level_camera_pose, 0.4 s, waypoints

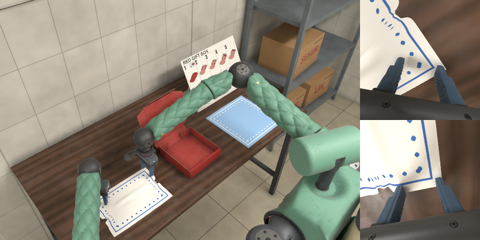R -153 1189 960, 0 100 -1, -67 0 74, 50. L -347 1188 792, 0 100 -1, -100 0 10, 50. Base. Camera 1214, 0 68 74, 100 0 0
R462797490500600499433500574050 L413797448500600499400500510050 B500500500

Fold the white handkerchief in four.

R461799491500600500433500574050 L412799449500600499400500505050
